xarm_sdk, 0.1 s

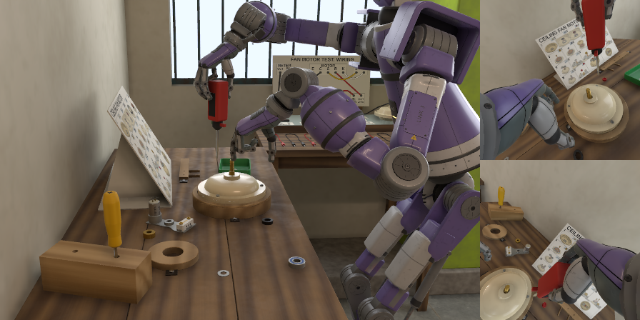R 534 -30 287, -1 2 -100, 97 25 0, 40, tips 13 12 124, 22 64 126, 6 70 126, -10 43 55. L 449 152 165, -4 -19 -98, -98 18 0, 51, tips 15 -2 124, 15 -93 125, 6 -43 74, -10 -40 66. Base. Camera 574 1307 509, -8 -95 -29, -100 8 1
right.set_servo_cartesian([533.7, -29.7, 287.3, -179.7, -1.2, 104.3])
right.set_gripper_position(351)
right.move_thumb(13.4, 12.3, 124.2)
right.move_index(21.9, 63.9, 125.9)
right.move_middle(5.8, 70.0, 125.7)
right.move_ring(-10.2, 42.9, 55.5)
left.set_servo_cartesian([449.1, 152.4, 164.7, 180.0, -11.1, -100.3])
left.set_gripper_position(453)
left.move_thumb(15.4, -2.3, 124.3)
left.move_index(15.1, -93.5, 125.4)
left.move_middle(6.2, -43.4, 74.1)
left.move_ring(-9.8, -40.3, 65.8)
base.move(0.0, 0.0, 0.0)

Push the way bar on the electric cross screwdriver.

right.set_servo_cartesian([533.6, -29.3, 288.6, -179.7, -1.2, 104.3])
right.set_gripper_position(217)
right.move_thumb(17.5, 56.3, 110.3)
right.move_index(19.9, 39.8, 115.9)
right.move_middle(5.7, 48.9, 116.8)
right.move_ring(-10.2, 42.9, 55.4)
left.set_servo_cartesian([465.8, 134.5, 176.2, 180.1, -18.2, -105.9])
left.set_gripper_position(438)
left.move_thumb(15.4, -2.9, 124.3)
left.move_index(15.1, -90.4, 125.1)
left.move_middle(6.2, -43.5, 73.3)
left.move_ring(-9.8, -40.1, 65.2)
base.move(0.1, 0.2, 0.0)
